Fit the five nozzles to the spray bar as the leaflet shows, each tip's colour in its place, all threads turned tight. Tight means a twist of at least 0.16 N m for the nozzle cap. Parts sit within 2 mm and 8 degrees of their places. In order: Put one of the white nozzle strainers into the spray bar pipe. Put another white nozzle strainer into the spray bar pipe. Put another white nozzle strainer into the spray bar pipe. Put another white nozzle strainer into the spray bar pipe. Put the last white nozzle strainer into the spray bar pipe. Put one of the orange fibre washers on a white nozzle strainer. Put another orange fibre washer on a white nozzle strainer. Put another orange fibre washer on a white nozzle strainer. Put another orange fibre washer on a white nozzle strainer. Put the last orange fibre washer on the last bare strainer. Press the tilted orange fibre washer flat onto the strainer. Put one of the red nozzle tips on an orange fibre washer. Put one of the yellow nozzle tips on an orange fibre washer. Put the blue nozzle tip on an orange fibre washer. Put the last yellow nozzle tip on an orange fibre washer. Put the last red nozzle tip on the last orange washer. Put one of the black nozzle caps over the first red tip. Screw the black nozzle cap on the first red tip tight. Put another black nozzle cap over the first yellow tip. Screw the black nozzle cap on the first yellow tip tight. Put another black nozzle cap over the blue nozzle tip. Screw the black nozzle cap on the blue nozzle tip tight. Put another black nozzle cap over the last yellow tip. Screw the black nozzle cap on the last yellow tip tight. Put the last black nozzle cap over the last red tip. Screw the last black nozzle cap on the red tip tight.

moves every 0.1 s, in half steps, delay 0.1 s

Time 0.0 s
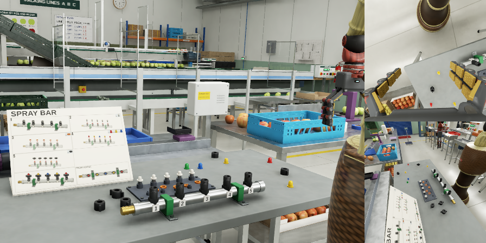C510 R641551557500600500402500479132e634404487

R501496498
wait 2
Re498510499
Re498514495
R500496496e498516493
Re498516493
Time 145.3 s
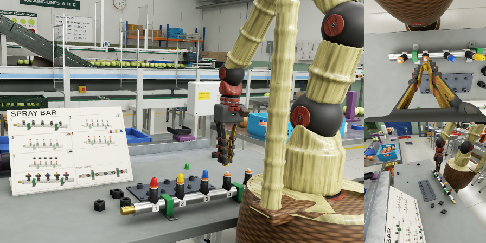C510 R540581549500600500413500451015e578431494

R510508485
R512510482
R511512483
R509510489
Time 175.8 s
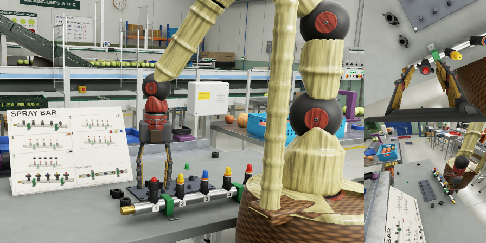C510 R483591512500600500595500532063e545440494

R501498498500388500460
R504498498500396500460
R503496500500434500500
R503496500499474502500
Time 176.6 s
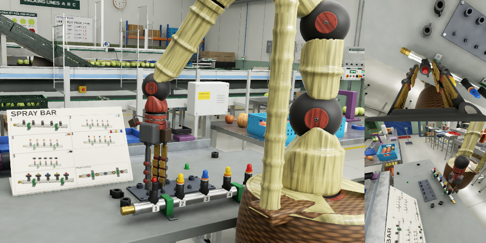C510 R483591512500600500551500586033e545440493

hold
hold
R503498500500544500500
R503498500500590500500
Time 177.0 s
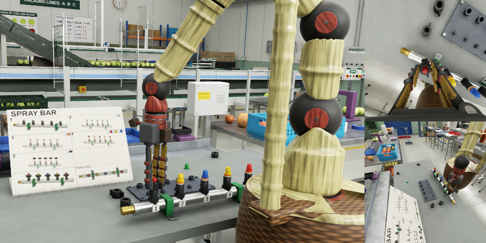C510 R483591512500600499561500579032e545440494

R503498500502610501500
R503498500500610500500
R503498500500610500500
R502498501500610500500
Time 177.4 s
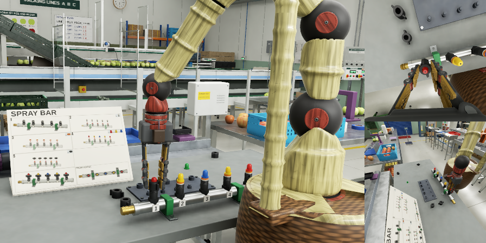C510 R483591512500600500599500510032e546440493

R502498501500610500500
R502498501500610500500
R502498501500610500500
R502498501500610500500
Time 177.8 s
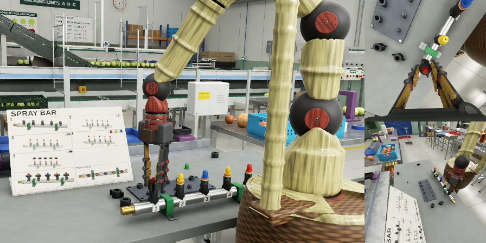C510 R483591512500600500576500435032e545440494

R502498501500610500500
R502498501500610500500
R504498501500612500500
R504498501500612500500
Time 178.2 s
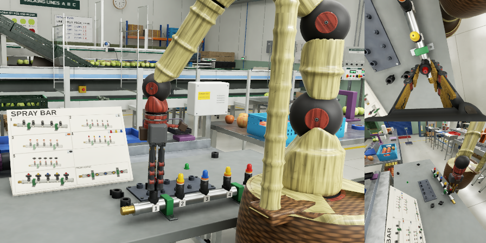C510 R483591512500600500505500400032e545440494

R504498501500610500500
R504498501500610500500
R504498501500610500500
R504498501500610500500
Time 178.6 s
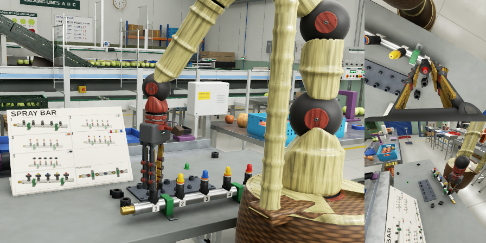C510 R483591512500600500431500428032e545440494

R504498501500610500500
R504498501500610500500
R504498501500610500500
R504498501501612498500
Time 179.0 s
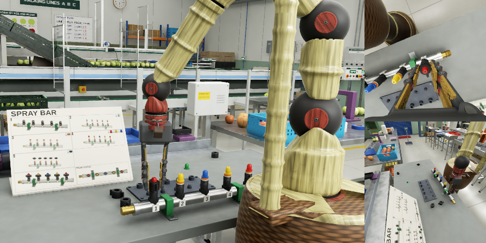C510 R483591512500600500400500500032e545440494

R504498501501612498500
R504498501500610500500
R503498500500610500500
R503498500501610498500
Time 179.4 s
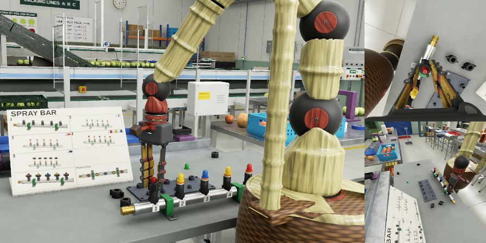C510 R483591512500600499432500573032e545440494

R503498500501610498500
R503498500500606500500
R503498500500580500500
R503498500500552500531
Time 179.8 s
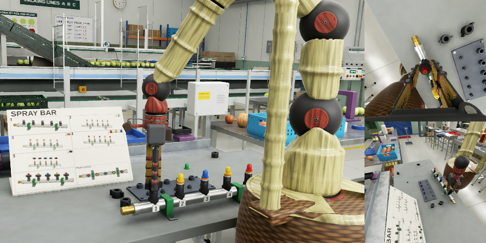C510 R483591512500600499497501600032e545440494

R503498500500526500500
hold
hold
hold
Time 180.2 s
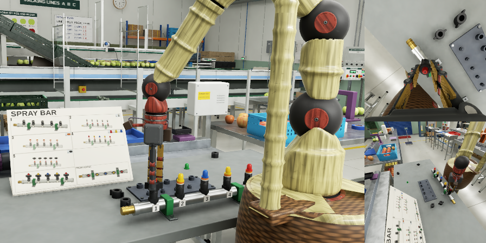C510 R483591512500600499509501600035e545440494

hold
hold
hold
hold
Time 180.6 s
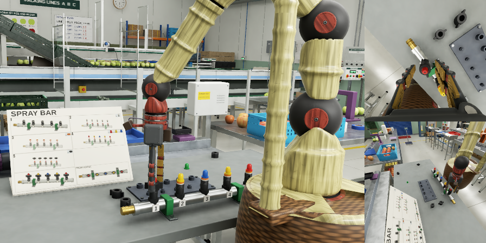C510 R483591512500600499509501600063e545440494

hold
R503496500500492500500
R504496498500454500500
R504496498500414500500
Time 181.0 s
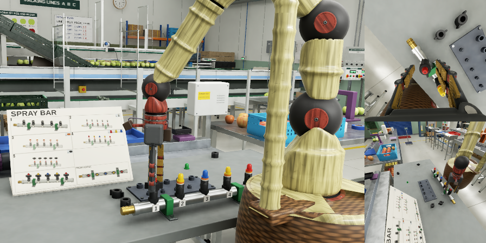C510 R483591512500600499495501600063e545440494

R504496498500394500500
R503496500500392500500
R503498500500392500500
R503498500499390502500
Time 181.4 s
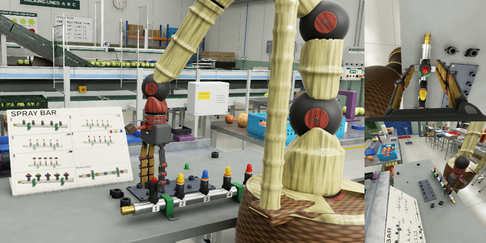C510 R483591512501600500426500567063e545440493

R504496501499390502500
R504496501500390500500
R503496500500390500500
R501498498500390500500
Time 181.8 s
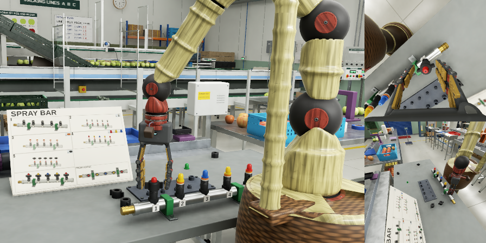C510 R483591512500600500400500492063e545440494

R502498501500392500500
R503496500500392500500
R503496500500390500500
R503496500500390500500
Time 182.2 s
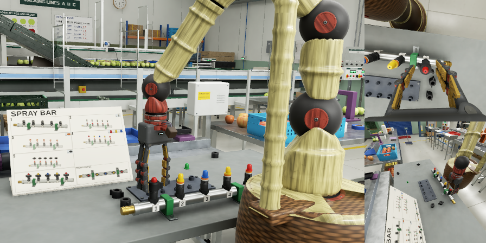C510 R483591512500600500437500422063e545440494

R503498500500390500500
R502496501500390500460
R503496500500390500460
R501496498500398500460
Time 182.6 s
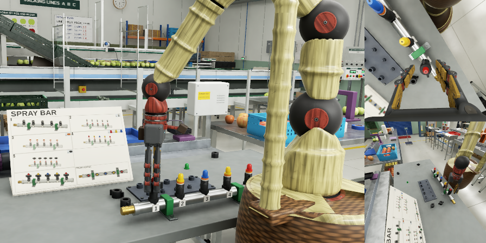C510 R483591513500600500513500401063e545440494

R501498498500436500500
R503498500
R503498500500496500460
R503496500500500500460
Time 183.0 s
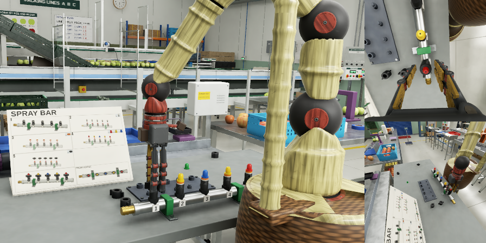C510 R483591513500600500541500409046e545440494

R503496500499500502460
R503496500500500503462
R502496501502500501500
hold
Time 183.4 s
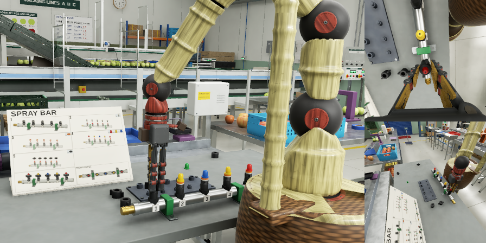C510 R483591512500600500541500409032e545440494

hold
R503496500500544500500
R503496500500588500500
R504496501500606500500
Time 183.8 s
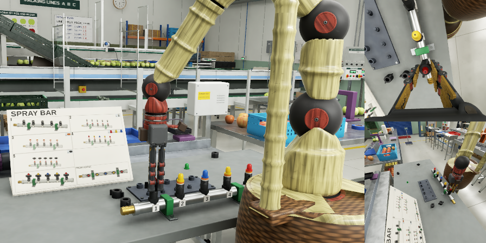C510 R483591512500600500512500401032e545440494

R504496501500606500500
R504496501500606500500
R504496501501606498500
R504496501501608498500
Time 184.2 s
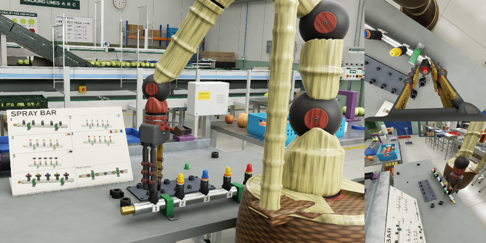C510 R483591512500600500439500421032e545440494

R504496501502608501500
R506496499502606501500
R506496499501606498500
R507496501500606500500
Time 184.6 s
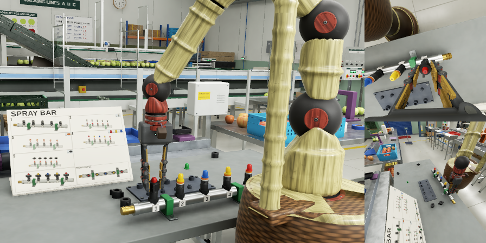C510 R483592512500600500401500487032e545440494

R507496501500606500500
R506496499501606498500
R506496499501608498500
R506496499500608500500
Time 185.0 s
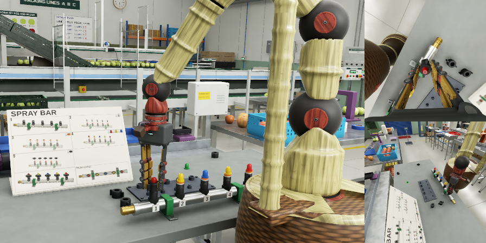C510 R483592512500600500421500561032e545440494

R506496499500606500500
R507496498500606500500
R507496498500602500500
R507496498498578499500
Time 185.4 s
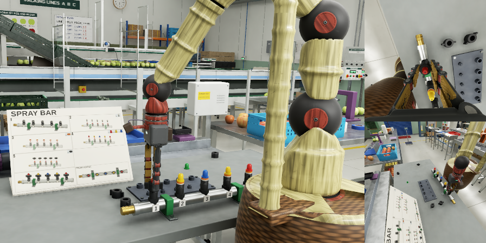C510 R483592512499600500486500599032e545440494

R507496498500550497531
R507496498500526497500
hold
R507496498500502500500
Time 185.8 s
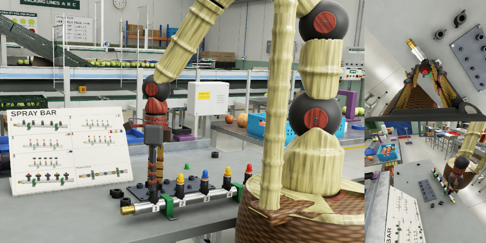C510 R483592512500600500509500600032e545440494

hold
hold
hold
hold
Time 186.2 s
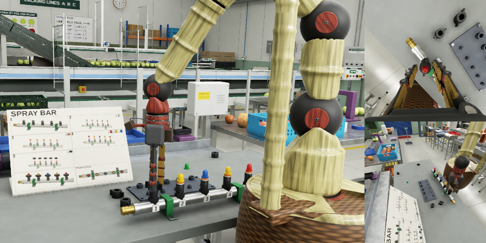C510 R484591512500600500510500600055e545440493

hold
hold
R503496500500492500500
R503498500500454500500
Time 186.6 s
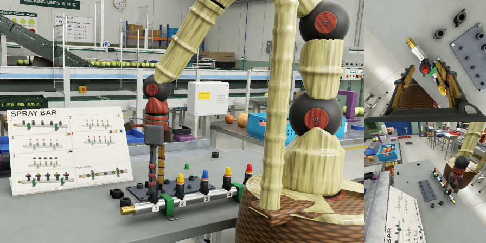C510 R483592512500600500508500600063e545440493

R503498500500412500500
R503498500500390500500
R503496500500388500500
R503496500500388500500
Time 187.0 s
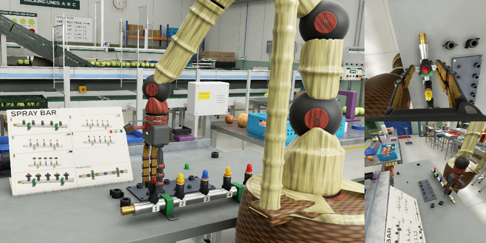C510 R483592512500600500440500580063e545440494

R503496500500386500500
R503496500500386500500
R503496500498388499500
R503496500498388499500
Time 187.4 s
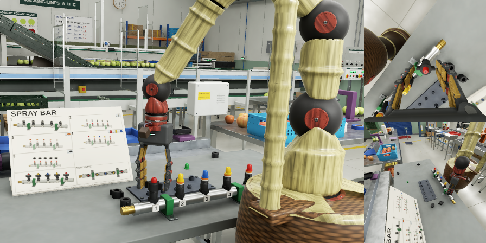C510 R483592512500600500400500509063e545440494

R503498500500388500500
R503498500500388500500
R503496500500388500500
R503496500500388500500
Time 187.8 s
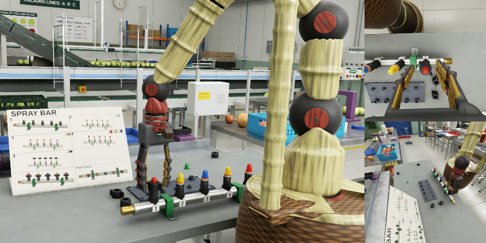C510 R483592512501600500426501432063e545440494

R503498500500388500500
R503498500500386500500
R503496500500386500500
R503496500500388500500
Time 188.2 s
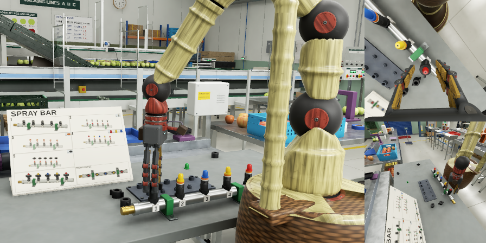C510 R483592512500600501501501400063e545440493

R501496498500388500500
R501498498500388500500
R501498498500388500500
R503496500500388500500
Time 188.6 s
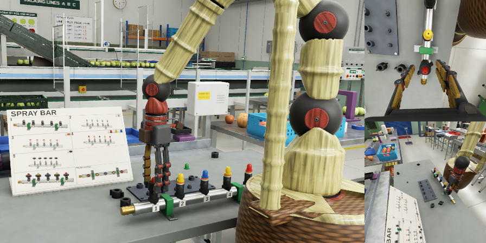C510 R483592512500600501574500433063e545440493

R503496500500388500500
R503496500500386500500
R503496500500386500500
R501496498500388500500
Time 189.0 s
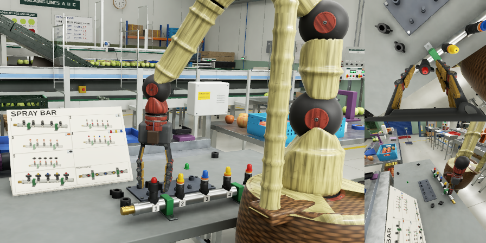C510 R483592512500600500599500511063e545440494

R503498497500388500460
R504498498500388500460
R504496498500396500460
R503496500499434502500
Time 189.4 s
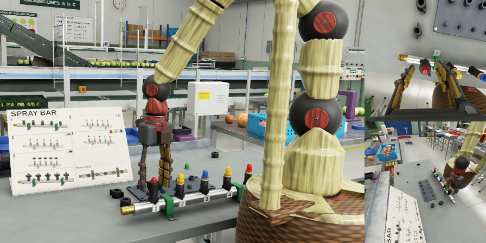C510 R483592512500600500561500579062e545440493

R503496500500474500460
R503496500500496500460
R501496498500502500460
R503498500500502500461
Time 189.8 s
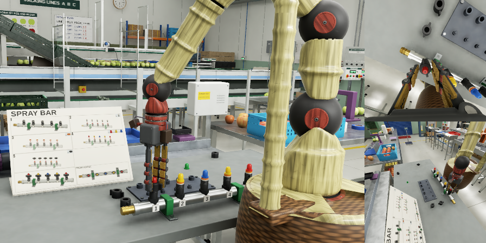C510 R483592512500600500552500585033e545440494

hold
hold
R503498500500546500500
R501498498500590500500
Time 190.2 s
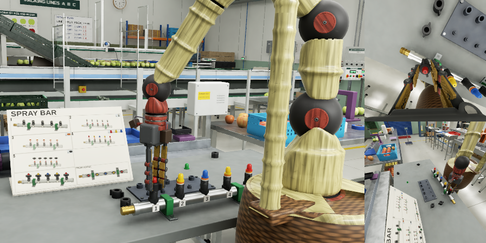C510 R483592512500600500562500578032e545440494

R501498498500608500500
R501498498500610500500
R501498498500612500500
R500498500500612500500
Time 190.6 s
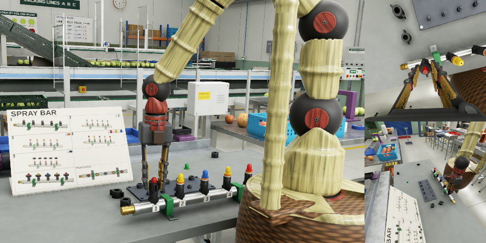C510 R483592512500600500600500509032e544440494

R502498501500610500500
R502498501502610501500
R502498501502610501500
R502498501500610500500
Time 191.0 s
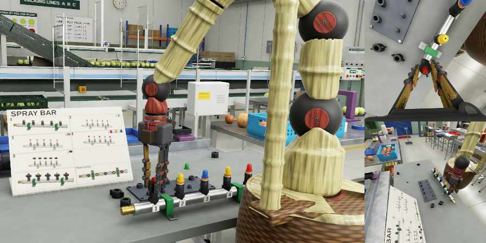C510 R483592512500600500575500434032e544440494

R502498501500612500500
R502498501502612501500
R502498501502610501500
R503498503500610500500
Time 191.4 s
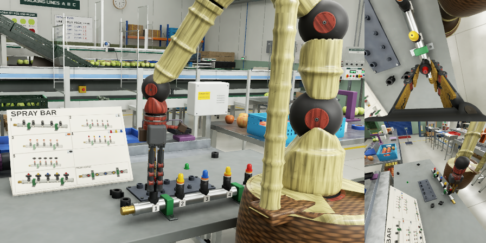C510 R483592512500600500503500400032e544440494

R503498503500610500500
R503498503502610501500
R503498503502610501500
R504498501500612500500
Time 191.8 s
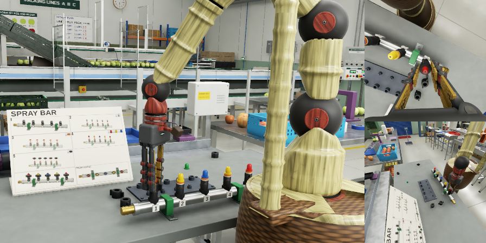C510 R483592512500600500430500429032e544440494

R504498501501612498500
R504498501501608498500
R504498501500592500500
R504498501502574501500
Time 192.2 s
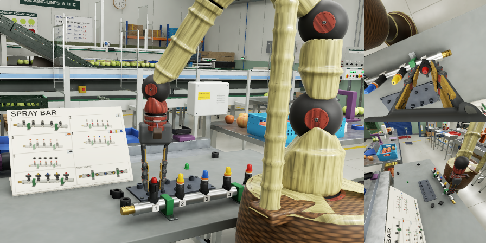C510 R483592512500600499400500497032e544440494

R505498504503554500500
R504498501501536498500
R503498500500520500500
hold
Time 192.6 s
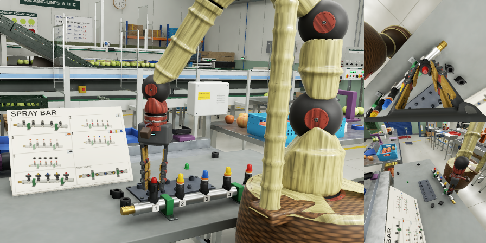C510 R483592512500600500403501524033e544440494

hold
R504498501500504500510
hold
hold
hold
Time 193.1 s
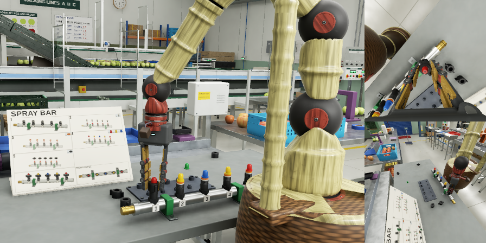C510 R483592513500600499403500525033e544440494

hold
hold
hold
hold
R503486497
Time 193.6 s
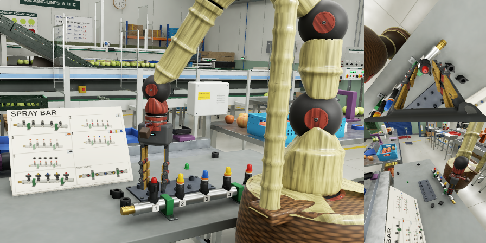C510 R483592513500600499403500526043e544440494

R503476500
R503466500
R502460501500498500505
R493450505500488500500
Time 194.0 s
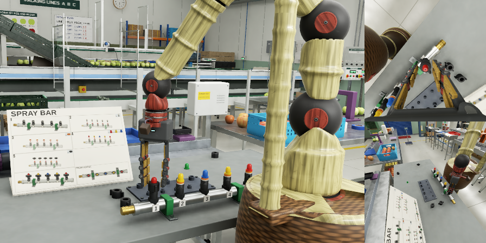C510 R483587513500600499403500526043e548438493

R484448513500476500500
R459458528500462500500
R438474545501450498500
R429502553501444498500
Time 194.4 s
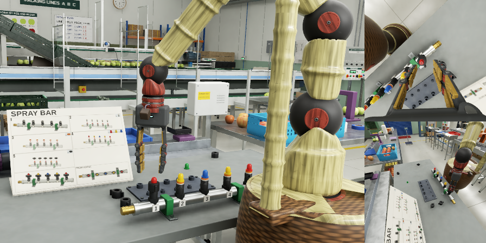C510 R477578517500600500400500505048e547437494

R429528553500444500500
R443554541500444500500
R459568531500446503500
R479570516502456504500
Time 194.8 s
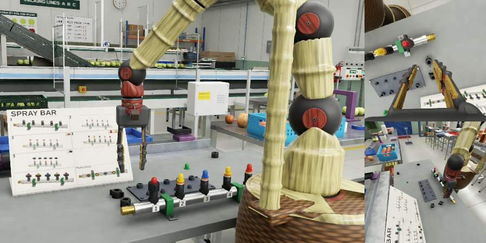C510 R462586527502600499407501464048e532446502

R492562506502468504500
R501548498502482501500
R504534498
R504522498
